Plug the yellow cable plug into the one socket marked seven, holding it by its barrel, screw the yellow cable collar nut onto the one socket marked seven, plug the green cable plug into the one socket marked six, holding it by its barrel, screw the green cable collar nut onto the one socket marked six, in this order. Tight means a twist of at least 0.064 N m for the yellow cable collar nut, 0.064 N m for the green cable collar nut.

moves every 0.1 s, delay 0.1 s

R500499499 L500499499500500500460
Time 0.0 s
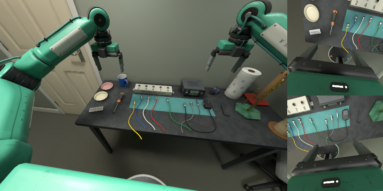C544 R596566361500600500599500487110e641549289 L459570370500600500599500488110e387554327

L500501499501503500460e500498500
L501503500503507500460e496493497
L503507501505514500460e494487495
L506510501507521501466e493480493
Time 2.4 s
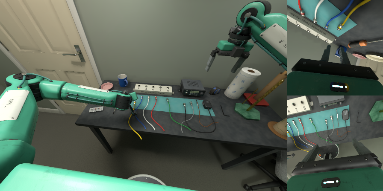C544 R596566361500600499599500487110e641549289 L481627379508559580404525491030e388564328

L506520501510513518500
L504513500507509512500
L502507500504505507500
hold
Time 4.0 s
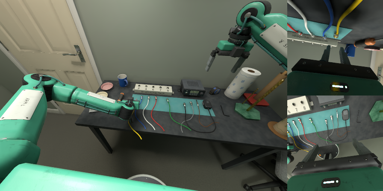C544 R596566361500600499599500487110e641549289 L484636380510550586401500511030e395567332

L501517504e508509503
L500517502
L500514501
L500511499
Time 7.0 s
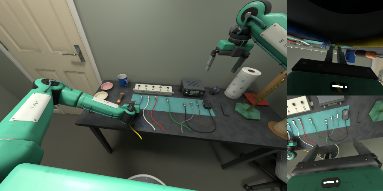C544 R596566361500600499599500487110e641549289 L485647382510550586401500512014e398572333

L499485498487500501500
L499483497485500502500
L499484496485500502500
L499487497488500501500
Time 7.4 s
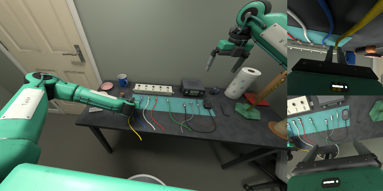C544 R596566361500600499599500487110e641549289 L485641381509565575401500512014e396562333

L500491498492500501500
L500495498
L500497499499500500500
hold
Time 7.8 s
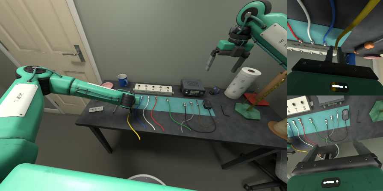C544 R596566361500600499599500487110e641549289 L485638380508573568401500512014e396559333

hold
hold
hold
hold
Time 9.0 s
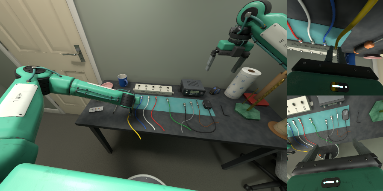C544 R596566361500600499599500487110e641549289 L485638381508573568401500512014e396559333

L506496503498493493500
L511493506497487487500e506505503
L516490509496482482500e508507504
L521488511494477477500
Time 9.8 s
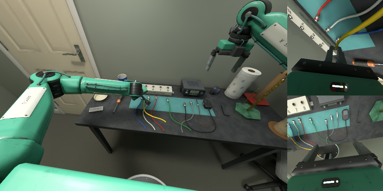C544 R596566361500600499599500487110e641549289 L500630389512578562426549453014e404568336

L525488514492470474500
L526489514492469474500e525515506
L526491514491469475500
L525492514491469475500
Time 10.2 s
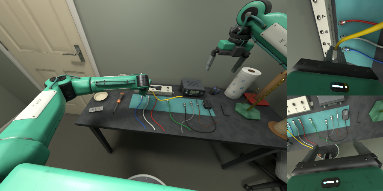C544 R596566361500600499599500487110e641549289 L510626395514580558469559426014e411573337

L525494514491469476500
L525495514491469476500
L525495514490468476500
L525496514490467477500e533512502
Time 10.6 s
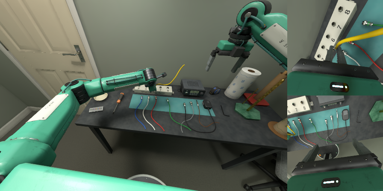C544 R596566361500600499599500487110e641549289 L522624402517583553533546417014e426582339

L525497514490467478500
L524497514490469479500
L523499513490470480500
L520501513492474483500
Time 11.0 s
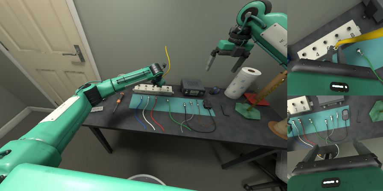C544 R596566361500600499599500487110e641549289 L532624408519586548578516439014e440586339

L516503514494480486500
L509505514496487491500
L505506513498493495500
L502505512
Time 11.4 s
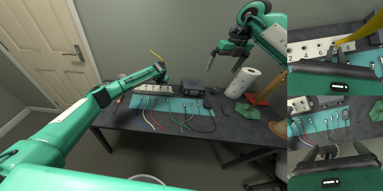C544 R595566361500600499599500487110e640549289 L538626414521586546590500457014e449588338

L501505510
L500504507
L500502503
L499500501
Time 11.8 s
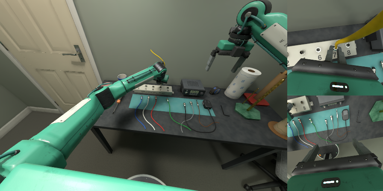C544 R595566361500600499599500487110e640549289 L538629418522586546590500457014e451588337

hold
hold
hold
hold
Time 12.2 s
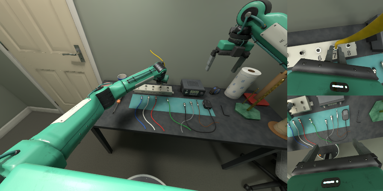C544 R595566361500600499599500487110e640549289 L538629418522586546590500457014e452588337

hold
L498499499
hold
hold
hold
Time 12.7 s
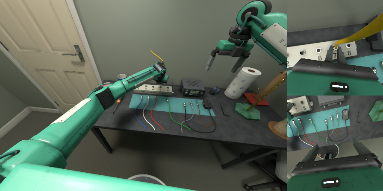C544 R595566361500600499599500487110e640549289 L538629418522586546590500457014e451588337

hold
L499499499500499500500
L499500499
L499502500500499500500
L498504500500499500500
L498504500500499500500
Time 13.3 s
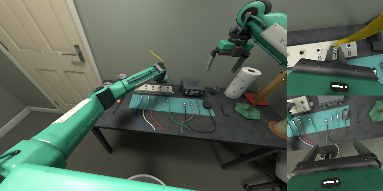C544 R595566361500600499599500487110e640549289 L538630418521586546591500459014e452588337

L499504500500499500500
L499504500500499500500
L499504500
L499503499
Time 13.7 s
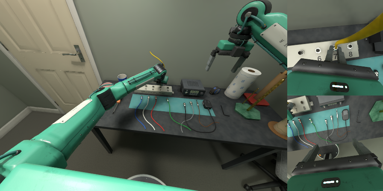C544 R595566361500600499599500487110e640549289 L538632419520586547592500460014e453590337

L499503499
L499502499
L499503499
hold
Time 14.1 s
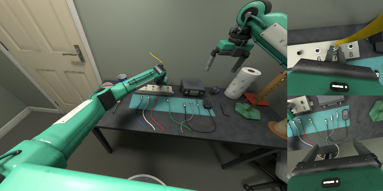C544 R595566361500600500599500487110e640549289 L538634419520586547592500460014e453590337

L499503499499499500500
hold
hold
L499503500
L499504500
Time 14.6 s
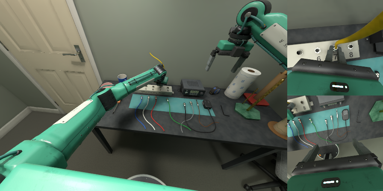C544 R595566361500600500599500487110e641549290 L538634419520586547592500461014e453590337

L499506500
L499508500
L499509500
L499509500
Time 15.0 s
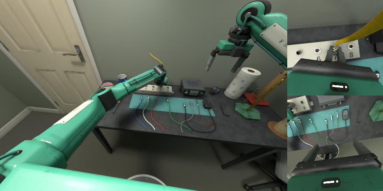C544 R596566361500600500599500487110e641549290 L538634420520586547592500461014e454590337

L499509500
L499510500
hold
hold
hold
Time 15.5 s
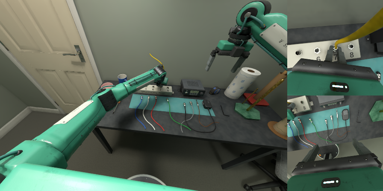C544 R596566361500600500599500487110e641549290 L538635420520586547592500461014e454591337

L499504500
L499502499e501497500
L499500499500500500500
L499499499
hold
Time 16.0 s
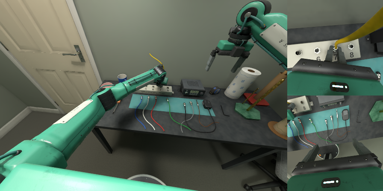C544 R595566361500600499599500487110e640549289 L538635419520586547592500461014e453590337

hold
L499499499500500500514
hold
hold
hold
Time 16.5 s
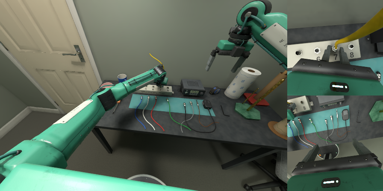C544 R595566361500600499599500487110e640549289 L538635419520586547592500461028e453590337

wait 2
L499503501500500500497
L500507502
L500506501499500500500
hold
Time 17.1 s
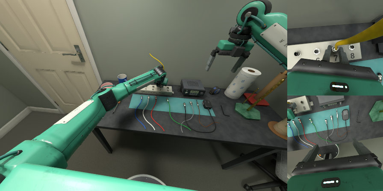C544 R595566361500600499599500487110e640549289 L538637420520587546592500461025e454591336

hold
hold
L499499499501508500490
L499499499501517500500
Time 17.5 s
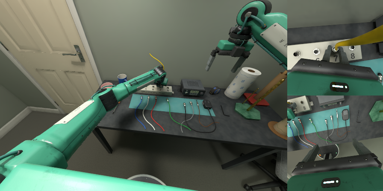C544 R595566361500600499599500487110e640549289 L538637420520587546591500459025e455590336

L499499499500529500500
L499499499500540500497
L499499498500544500500
L499499498501544500500
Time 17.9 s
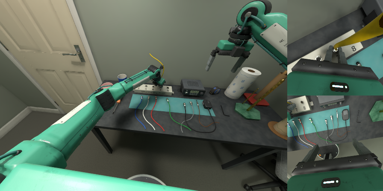C544 R595566361500600499599500487110e641549289 L539637420542587528557499418017e452591337

L499499499501540501500
L499499499501534501500
L499499499501520500500
L499499499501508500500
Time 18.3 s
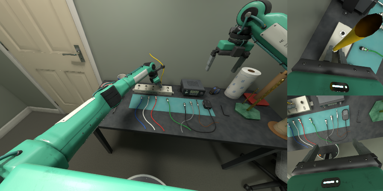C544 R595566361500600500599500487110e640549289 L539638419550586506513499401017e462584337

hold
hold
L499500499501491500508
L499500500501482500500
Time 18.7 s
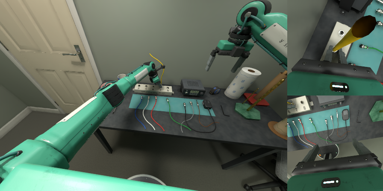C544 R595566361500600499599500487110e640549289 L539638420549587508516500401023e461585337

L498500500500471500500
L498498499500462500500
L499498498500458500500
L499498499500455499500
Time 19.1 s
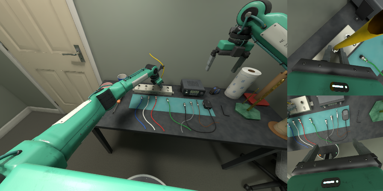C544 R595566361500600499599500487110e641549289 L539638420539587531561501421025e452591336

L499499500500452499500
L498499500500451499500
L498498499500452499500e536493497
L498498499500451500500
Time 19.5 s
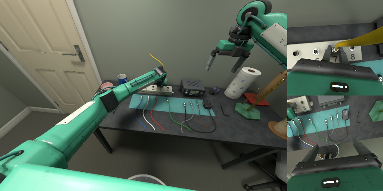C544 R595566361500600499599500487110e640549289 L538638420510587549598500479025e459591335

L498499498500454500500
L498499498500460500500
L497498498500473500500
L498499497500488500500
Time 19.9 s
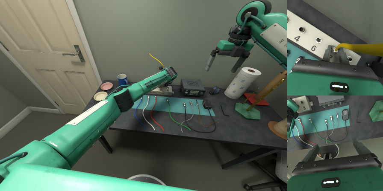C544 R595566361500600499599500487110e640549289 L538637420484586548595500532025e475586332

hold
hold
hold
hold
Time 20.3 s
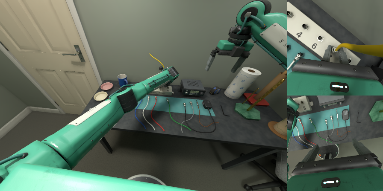C544 R595566361500600499599500487110e640549289 L538638420481586547593500537025e480585330

hold
L499498498
hold
L499498498
L499499498
hold
L499499498500502500490
